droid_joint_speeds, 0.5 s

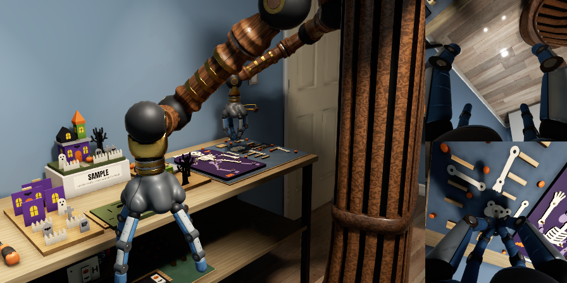R joints 65 84 -120 94 81 -61 -22, 626 -467 79, 0 0 -100, 57 82 -1, 7, tips 0 -14 177, 13 2 178, 2 13 178, -13 -3 177. L joints -2 51 105 127 -50 -102 -35, 217 618 127, 0 0 -100, 0 -100 0, 195, tips 0 110 179, 110 0 179, 0 -110 179, -110 0 179. Torso joints 480. Base. Camera -286 1164 559, 52 -81 -26, -85 -53 -4

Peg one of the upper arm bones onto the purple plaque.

[-0.32, -0.06, 0.01, 0.08, -0.11, -0.03, 0.05, 1.00, 0.000, 0.000, 0.000, 0.000, 0.000, 0.000, 0.000, 0.000, 0.000, 0.000, 0.000, 0.000, 0.00, 0.00, 0.01, 0.00, 0.01, 0.00, 0.00, 0.00, 0.000, 0.000, 0.000, 0.000, 0.000, 0.000, 0.000, 0.000, 0.000, 0.000, 0.000, 0.000, 0.003, 0.000, 0.000, 0.000]
